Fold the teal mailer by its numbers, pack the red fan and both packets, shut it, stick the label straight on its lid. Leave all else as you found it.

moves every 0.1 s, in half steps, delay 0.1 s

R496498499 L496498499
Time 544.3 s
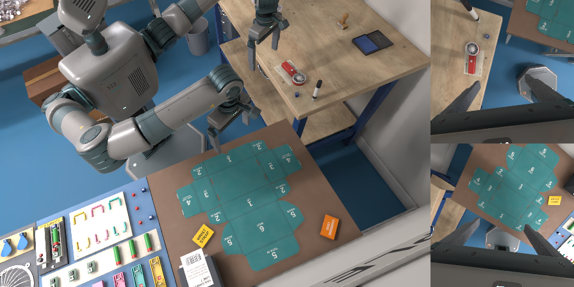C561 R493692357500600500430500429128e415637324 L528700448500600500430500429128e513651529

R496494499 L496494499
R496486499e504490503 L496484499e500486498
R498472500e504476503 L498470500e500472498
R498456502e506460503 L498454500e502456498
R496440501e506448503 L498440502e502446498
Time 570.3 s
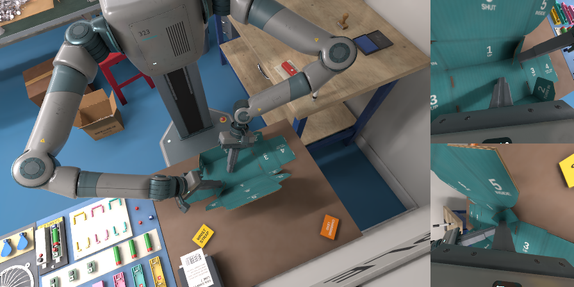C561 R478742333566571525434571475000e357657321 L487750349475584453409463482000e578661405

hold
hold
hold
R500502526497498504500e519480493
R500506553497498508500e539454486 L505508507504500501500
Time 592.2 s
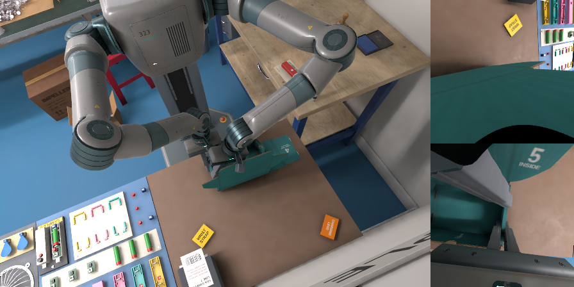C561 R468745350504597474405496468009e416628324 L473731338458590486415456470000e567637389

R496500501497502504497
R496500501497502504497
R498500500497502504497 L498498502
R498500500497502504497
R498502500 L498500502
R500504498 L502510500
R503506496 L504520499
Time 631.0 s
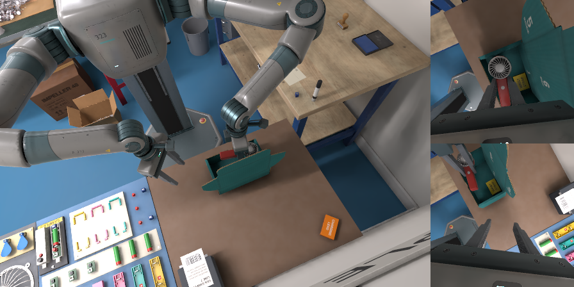C561 R444708333524597498474504403064e350614321 L497730358500600500514500401030e552635417

L499600494
R498496502500500500497 L500566498
L498534502
R495498503500500500497 L496516501
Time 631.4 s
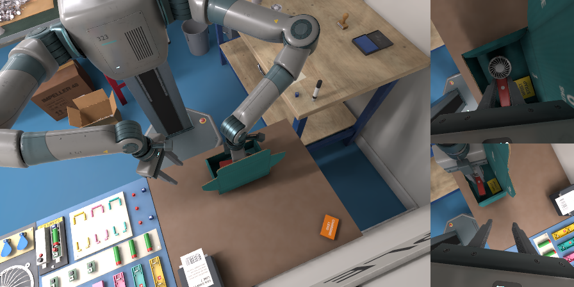C561 R444708333524597498476504403058e348615321 L496747356500600501514501401030e549645412

hold
R498500500500500500497
hold
R500498502500500500497
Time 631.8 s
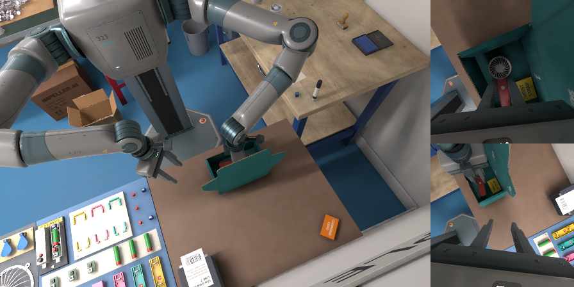C561 R444708333524597498476504403052e348615321 L496750356500600500514500401030e549646412

hold
R498498502500500500497
R498498502
hold
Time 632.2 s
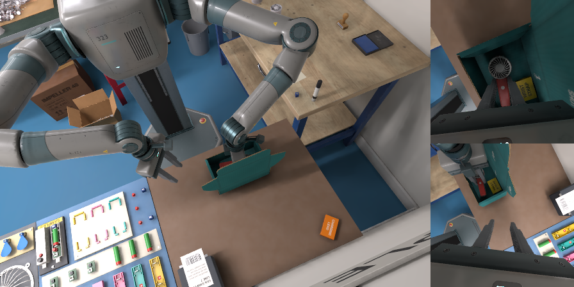C561 R444708333523597498476504403046e348615321 L496750356500600500514500401030e549646412

hold
hold
R499498504 L499496504
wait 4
L498498500500500500511
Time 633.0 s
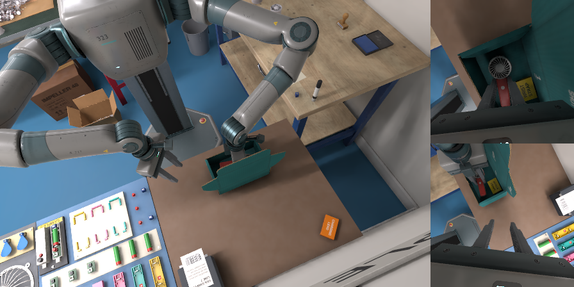C561 R444708333523597498476504403046e349615321 L496750356500600500514500401030e549646413

hold
hold
hold
L498480502
L498448502
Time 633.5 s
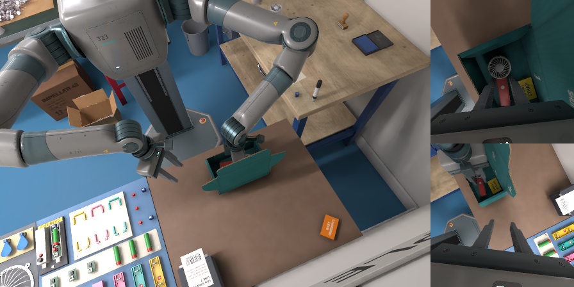C561 R444708333523597498476504403046e349615321 L496750356500600500514500401041e549646412

L497410506
Re502502498 L494380513e510432516
L521382523500500498503
L566410532501504496500
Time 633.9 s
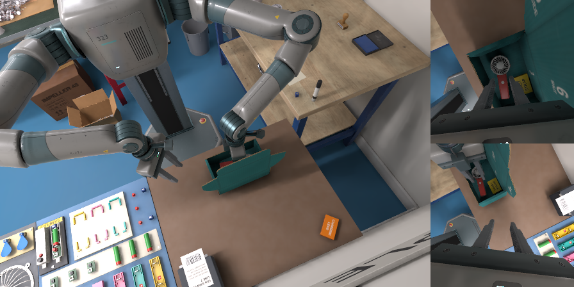C561 R444708333523597498476504403046e349615321 L496739357500600500514500401041e550641415

L611446541501506494500
L641468544501506492500e545482604
L651476545499506492505e539486603
L653476544500506490500
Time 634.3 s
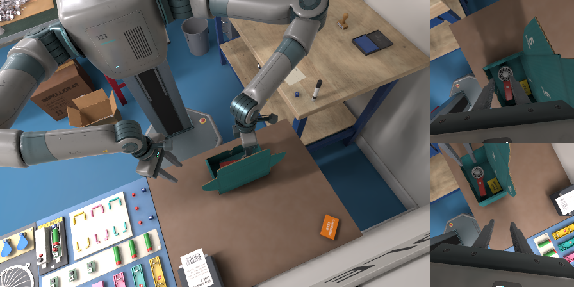C561 R444708333524597498476504403046e349614321 L509727362502600500511499401044e556634427

L653476534500508490504
L651480517500510488500
L651484495498512486505
L648488470498514484500e501496506
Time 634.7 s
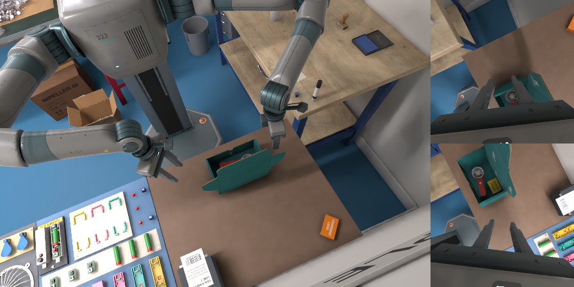C561 R444708333524597498476504403046e349614321 L534724367507600499507498400053e561632443

L633492439497514481505e492492471
L609494408497514481500
L585496380497516479505
R496498501 L568498361497516479500
